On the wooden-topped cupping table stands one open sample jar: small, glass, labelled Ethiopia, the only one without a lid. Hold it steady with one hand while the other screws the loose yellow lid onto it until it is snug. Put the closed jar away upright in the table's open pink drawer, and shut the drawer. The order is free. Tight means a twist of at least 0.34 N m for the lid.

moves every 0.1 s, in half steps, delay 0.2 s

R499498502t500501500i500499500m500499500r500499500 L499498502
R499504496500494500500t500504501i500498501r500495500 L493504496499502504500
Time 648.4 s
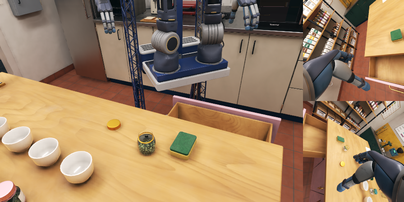C533 R452554473500600500528500404081t513490603i518589604m503590605r489590602e513502535 L570552443500600500472500596081t513510603i518411604m503411605r489410602e574502549

R500514487500486500500t500517504i500491503m500494501 L483514486498504512500
R498530472500476500500t500509502i500494501m500498500 L468530469498506518500
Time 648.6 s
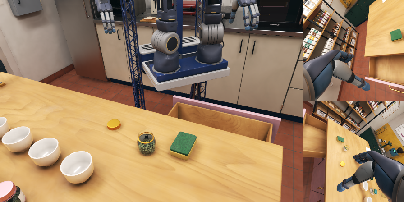C533 R452555472500600500530500405081t513491604i518588605m503589605r489588602e512502535 L570553442499600500472500596081t513510603i518411604m503411605r489410602e574502549

R497546457500470500500t500516502i500490502m500496500 L452544451497506522500
R495554448500466500500t501521500i499489501m500495500 L441552442496508526500
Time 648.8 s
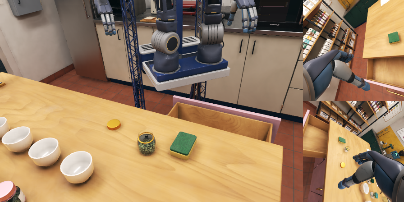C533 R452558470500600500538500407071t512500606i518582606m503586606r490585602e509502533 L567556439492600500474498597081t513510603i518411604m503411605r489410602e574502546

R496556446498466499500t500497499i500501500m500499500 L439554441495508528500
R496556446498466499500t500484497i500508498 L439554441495508528500
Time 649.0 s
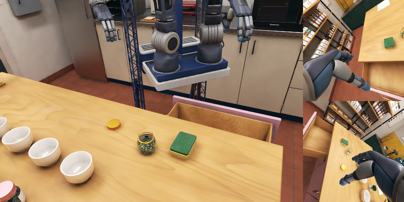C533 R452564464500600501549501413057t513510607i517576607m503584606r490585602e503502528 L560562432483599499477497597081t513510603i518411604m503411605r489410602e573503539

R495556448500466500500 L439556441498508527500
R498556447500466500500 L439556441498508527500
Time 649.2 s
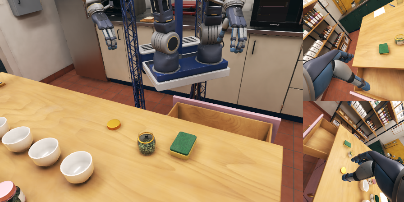C533 R451570458500600500559500420064t513505606i517579607m503584606r490585602e497503522 L553567426473596498480496598081t513510603i518411604m503411605r489410602e573504531

R498554447500466500500 L441554442495508528500
R495554448500466500500 L440554443495508528500
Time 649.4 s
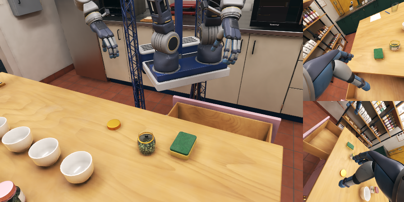C533 R451576452500600500569500428076t513496605i518584605m503584606r490585602e491505516 L546574419464593499484495599081t513510603i518411604m503411605r489410602e573506523

R495556448500464500500t500499500 L439556441495508528500
R496556446498464499500 L439556441495508528500
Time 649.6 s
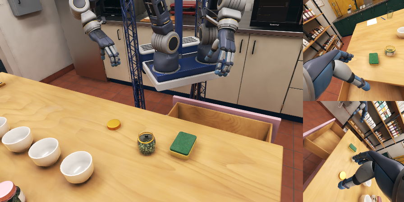C533 R451582446500600501578500437077t513495604i518584605m503584606r490585602e485508510 L540580412455589499487495599081t513510603i518411604m503411605r489410602e574510514

R498554447498466499500 L439554441495508528500
R497554449499466502500 L439554441496508526500
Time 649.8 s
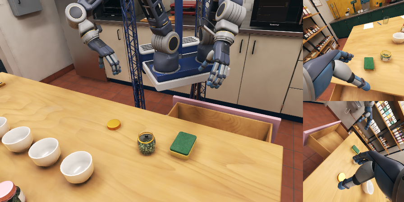C533 R450588440501600500586500449078t513494604i518584605m503584606r490585602e480512503 L533586406446584499491495599081t513510603i518411604m503411605r489410602e577515505

R498556447499466502500 L439556441496508526500
R495558448500466500500 L439558441495508528500
